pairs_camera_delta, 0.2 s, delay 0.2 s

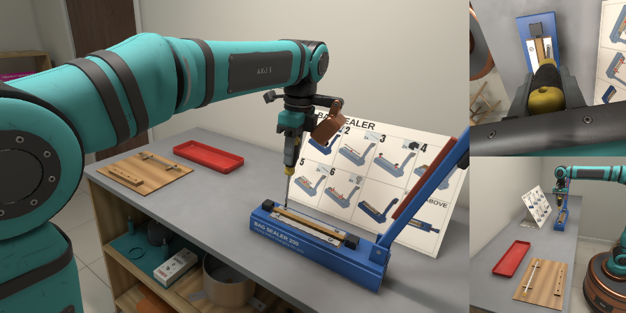R 139 1 708, -3 91 42, 55 -34 77, 31. Base. Camera 518, 2 -91 -42

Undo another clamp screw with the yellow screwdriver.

position x=+0 y=+0 z=+2 rotation rx=+1.2 ry=-53.9 rz=-25.0 grip=-31
